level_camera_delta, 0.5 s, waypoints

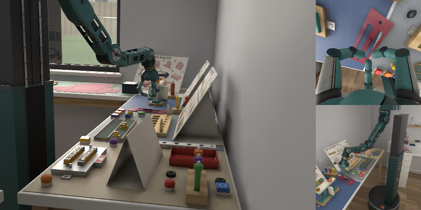R -34 292 1643, 0 100 0, -31 0 -95, 18, tips 0 -18 136, 15 9 136, -15 9 136. Base. Camera 372, 1 20 98, 100 -4 0

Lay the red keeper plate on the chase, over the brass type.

R500527500500499500499t500499500i500500500m500500500 B499500500
